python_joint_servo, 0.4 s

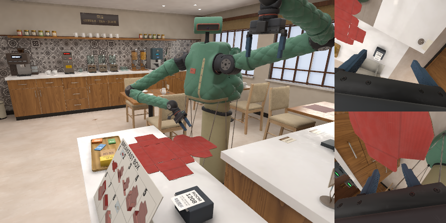R joints 51 41 -102 138 -139 42 98, 315 74 924, -12 72 -69, 1 -69 -72, 55. L joints 6 106 12 98 109 -105 11, 577 705 1475, 0 0 -100, 0 100 0, 110. Torso joints 836. Base. Camera 1375 1091 1499, -62 -73 -29, -76 65 0
right.servo_j([0.897, 0.721, -1.783, 2.409, -2.433, 0.725, 1.714])
right.gripper.move(0.055)
left.servo_j([0.100, 1.855, 0.213, 1.707, 1.903, -1.828, 0.196])
left.gripper.move(0.110)
torso.move(0.836)
base.move(0.000, 0.000, 0.000)

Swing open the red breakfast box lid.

right.servo_j([0.592, 0.724, -1.676, 2.391, -2.759, 0.810, 2.021])
right.gripper.move(0.047)
left.servo_j([0.097, 1.856, 0.213, 1.707, 1.903, -1.826, 0.196])
torso.move(0.837)
